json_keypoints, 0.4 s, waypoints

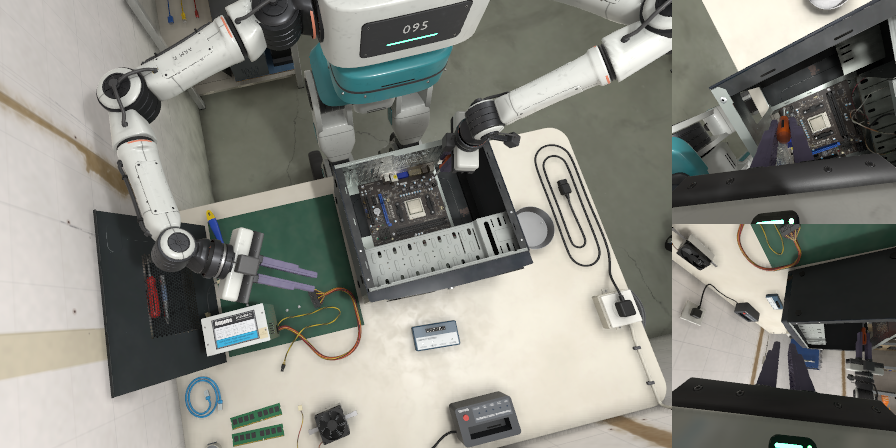R 531 -305 1020, 36 77 -53, -91 42 0, 16. L 309 99 854, -6 0 -100, 96 -28 -6, 20. Base. Camera 609 -260 1802, -22 5 -97, 25 97 -1
{"right": {"points": [488.2, -397.5, 1082.9, 547.4, -312.6, 1019.6, 515.0, -297.6, 1019.7]}, "left": {"points": [316.1, 99.6, 973.8, 328.0, 93.6, 852.9, 289.4, 104.7, 855.2]}, "base": [0.0, 0.0, 0.000]}

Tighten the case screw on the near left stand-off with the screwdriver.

{"right": {"points": [488.2, -397.6, 1082.9, 547.4, -312.7, 1019.6, 515.0, -297.6, 1019.6]}, "left": {"points": [315.9, 98.4, 970.9, 313.6, 90.2, 850.8, 303.4, 107.4, 851.5]}, "base": [0.0, -0.1, 0.000]}
